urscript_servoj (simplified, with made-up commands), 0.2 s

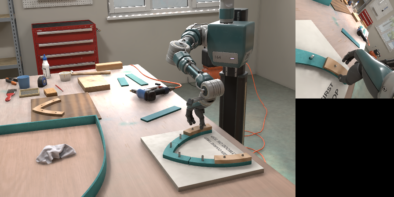R joints 86 -8 -108 49 101 -115 169, 521 52 64, -16 3 -99, -43 -90 4, 44, tips 15 17 124, 24 77 125, 6 77 125, -10 40 66, -21 40 59. Torso joints 645. Base. Camera 1848 657 684, -80 -51 -32, -53 85 -4
servoj([1.5083, -0.1369, -1.8842, 0.8586, 1.7663, -2.0000, 2.9577])
rq_move(137)
set_thumb([0.015, 0.017, 0.124])
set_index([0.024, 0.077, 0.125])
set_middle([0.006, 0.077, 0.125])
set_ring([-0.010, 0.040, 0.066])
set_little([-0.021, 0.040, 0.059])
set_torso([0.645])
set_base([0.000, 0.000, 0.0000])

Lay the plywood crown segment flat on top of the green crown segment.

servoj([1.5817, -0.0276, -1.9021, 1.0295, 1.7844, -1.9965, 2.9567])
rq_move(138)
set_thumb([0.015, 0.018, 0.124])
set_little([-0.021, 0.039, 0.059])
set_base([0.000, 0.000, -0.0001])
